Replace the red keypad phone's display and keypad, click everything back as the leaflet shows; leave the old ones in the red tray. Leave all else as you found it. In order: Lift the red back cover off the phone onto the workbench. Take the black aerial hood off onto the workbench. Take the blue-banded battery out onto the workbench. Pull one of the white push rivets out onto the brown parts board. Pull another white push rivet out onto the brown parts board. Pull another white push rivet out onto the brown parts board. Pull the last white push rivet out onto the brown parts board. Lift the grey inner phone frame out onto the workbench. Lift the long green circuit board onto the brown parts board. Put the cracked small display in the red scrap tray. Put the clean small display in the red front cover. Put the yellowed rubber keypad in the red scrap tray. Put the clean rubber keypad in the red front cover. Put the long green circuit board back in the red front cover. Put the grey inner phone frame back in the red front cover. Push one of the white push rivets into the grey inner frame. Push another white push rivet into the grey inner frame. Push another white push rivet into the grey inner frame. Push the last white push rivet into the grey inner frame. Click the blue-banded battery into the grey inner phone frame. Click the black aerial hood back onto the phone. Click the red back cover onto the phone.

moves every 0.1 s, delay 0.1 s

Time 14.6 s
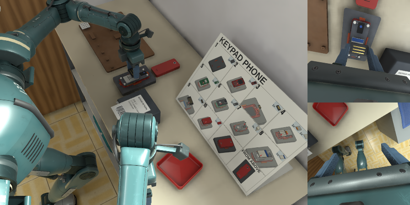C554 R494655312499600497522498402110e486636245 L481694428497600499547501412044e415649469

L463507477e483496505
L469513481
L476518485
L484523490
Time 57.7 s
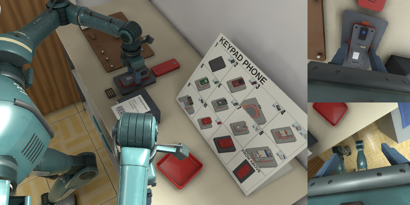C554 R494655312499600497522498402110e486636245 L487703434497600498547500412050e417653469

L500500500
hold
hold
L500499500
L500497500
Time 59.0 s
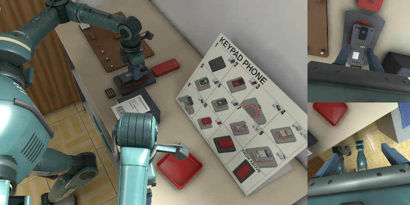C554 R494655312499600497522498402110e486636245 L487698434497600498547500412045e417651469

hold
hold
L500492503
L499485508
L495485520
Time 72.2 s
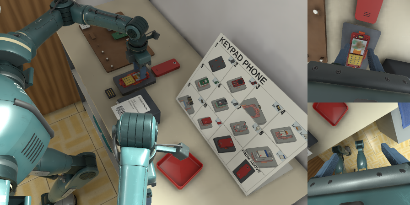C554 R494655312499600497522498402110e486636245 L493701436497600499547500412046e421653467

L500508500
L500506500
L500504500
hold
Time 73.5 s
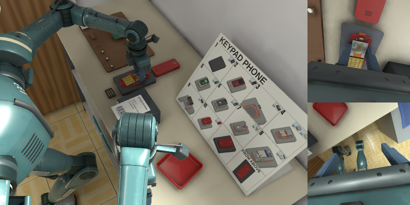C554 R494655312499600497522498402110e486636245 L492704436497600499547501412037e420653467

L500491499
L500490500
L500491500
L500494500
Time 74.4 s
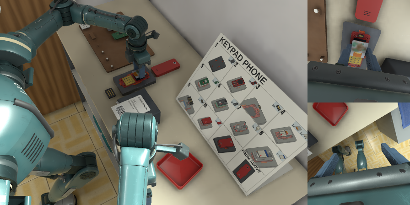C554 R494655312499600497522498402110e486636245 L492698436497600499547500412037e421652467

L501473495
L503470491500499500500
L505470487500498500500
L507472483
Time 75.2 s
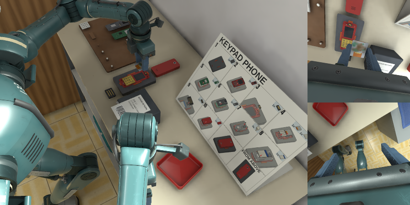C554 R494654312499600497522498402110e486635245 L498676422497600499551501414037e434642462

L517489460500497500500e527482481
L519490457499497500500e532487475
Re501501501 L521492453499497500500e533491471
L522495451500497499500
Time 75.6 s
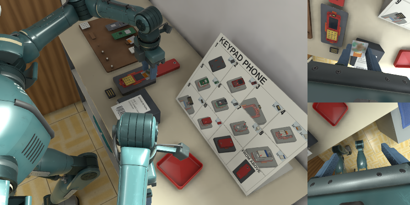C554 R494654312499600497522497402110e486635245 L505672406496600498555500416037e448636451

L521497450500496499500
L521498450500496500500
L521499451500496500500
L521501451500497499500
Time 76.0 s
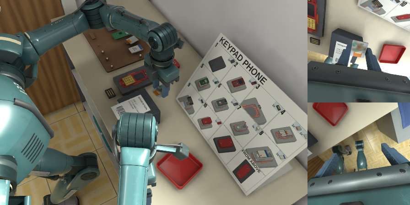C554 R494655312499600497522497402110e486636245 L515671383496600499560501420037e461634434

L521504453500497499500e520496457
L521507456500497499500e516497458
L519511460499497499500e513501461
L517515464499497500500
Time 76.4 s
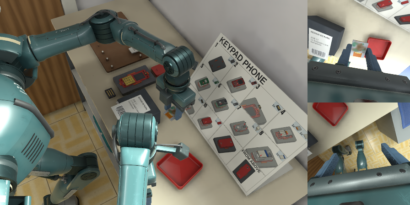C554 R494655312499600497522497402110e486636245 L523673365497600498563501422037e469633415

L515518468500497500500
L513520472500498499500
L511523476500498499500
L509527480500498499500
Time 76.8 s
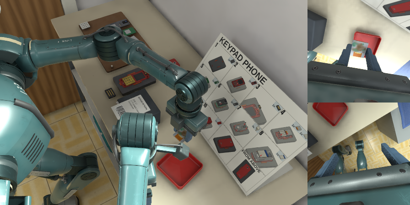C554 R494654312499600497522497402110e486636245 L529683351497600498566501425037e472637401

L506530485
L504531490500499500500
L502527494
L500522497
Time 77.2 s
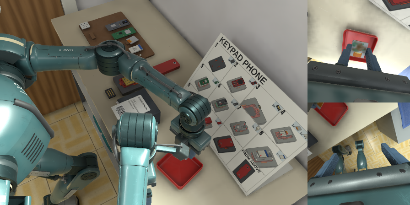C554 R494655312499600497522498402110e486636245 L531695346497600498568501427037e472644395

L500512499
L500504500
hold
hold
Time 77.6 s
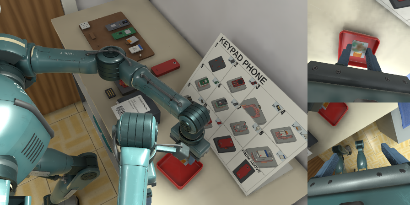C554 R494655312499600497522498402110e486636245 L531698346497600498568501426037e472646395

L500510500
L500519499e499506500
L500523499
L499519499
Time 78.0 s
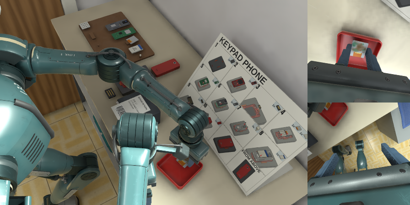C554 R494655312499600497522498402110e486636245 L531706346497600498568501426037e472648395

L499512500
hold
L500500500
hold
L500500500500500500514
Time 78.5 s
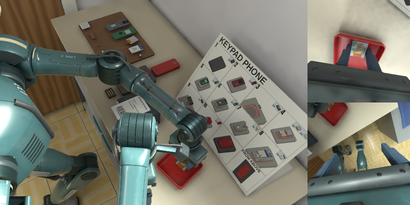C554 R494655312499600497522498402110e486636245 L531708346497600498568501426037e472650395

L500500500500500500509
hold
hold
L500498500
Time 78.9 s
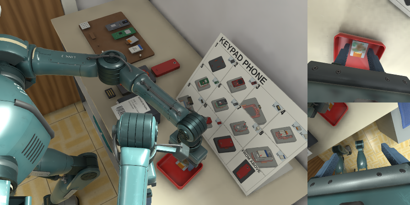C554 R494655312499600497522498402110e486636245 L531708346497600498568501426046e472650395

L500489500
L500478501
L498470503
L497467506
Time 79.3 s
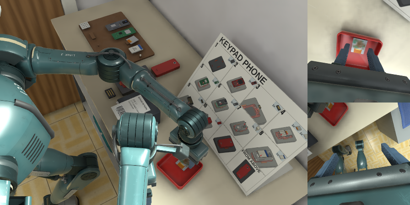C554 R494655312499600497522498402110e486636245 L531698347497600498568500426046e472646396

L496468510
L494470515
L493474521e497486525
L491479526e496488529
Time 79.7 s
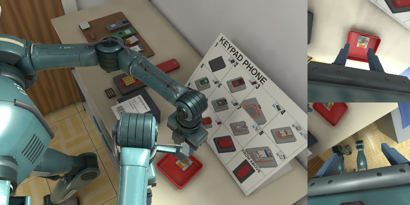C554 R494654312499600497522498402110e486636245 L528686354498600498568500426046e471640404

L489484532e494491534
L488487538500501500500
L487490544
L485493548
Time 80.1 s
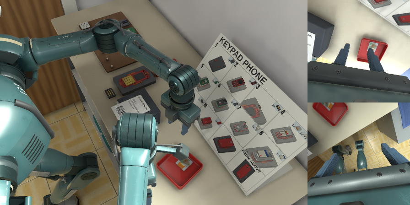C554 R494655312499600497522498402110e486636245 L523681368498600498567500426046e468637421

L483498551500501501500
L483500552
L483500554e474500542
L484500554
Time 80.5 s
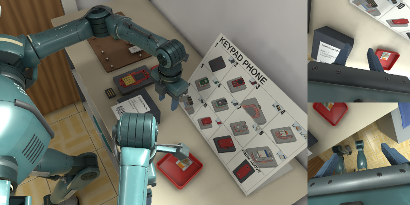C554 R494655312499600497522498402110e486636245 L516680391498600498566500425046e458638440

L483500553500501501500
L482500551
L482501552
L483501553500501500500e467501528
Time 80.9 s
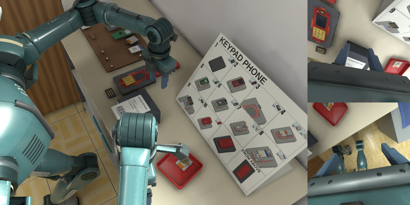C554 R494655312499600497522498402110e486636245 L508680416497600498566500425046e444640454

L483501553e466498525
L484501553
L484501552
L483499551501501501500
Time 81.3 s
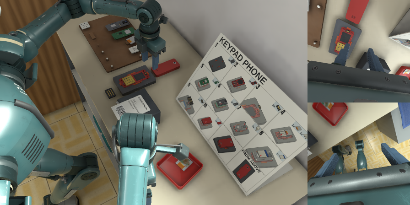C554 R494655312499600497522498402110e486636245 L501681439497600497565500424046e430640464

L483499551
L484499551500501500500
L484499552
L483499552e475498508
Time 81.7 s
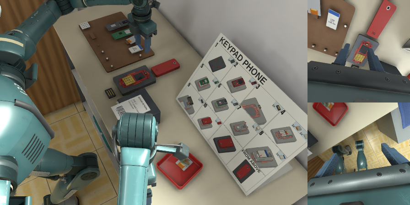C554 R494654312499600497522498402110e486636245 L493680461497600497564500423046e418641469

L483502550501501500500e478498506
L484505548e482498504
L486510544e486503504
L488513539e489504502
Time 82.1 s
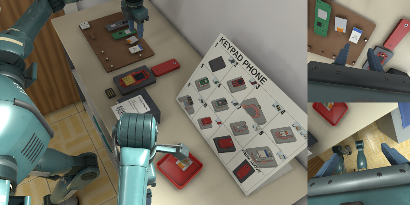C554 R494655312499600497522498402110e486636245 L487682479497600498563500422046e410641471

L489519532
L492524525500501500500
L494528519
L496530514
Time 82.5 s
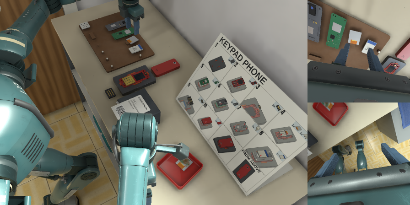C554 R494655312499600497522498402110e486636245 L484692490497600497562500422046e407643472

L498527507
L499521502
L499511500
L500504500
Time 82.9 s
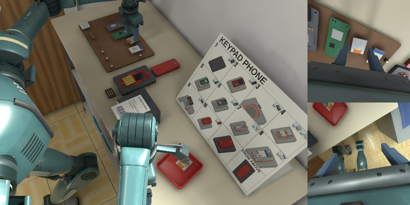C554 R494655312499600497522498402110e486636245 L483701492497600498562500422046e407645472

hold
hold
L500502499
L500505499
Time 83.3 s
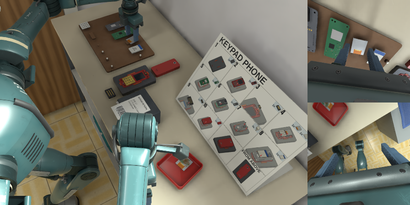C554 R494655312499600497522498402110e486636245 L483702492497600498562500422046e407646472

L499507500501500500500
L500506500
L500504500
L500503500
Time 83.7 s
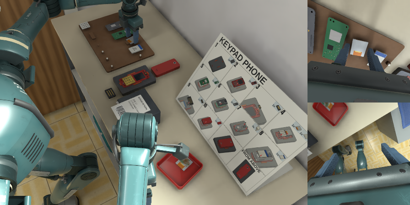C554 R494655312499600497522498402110e486636245 L483704492497600499562501422046e407646472

hold
hold
L500500500500500500478
hold
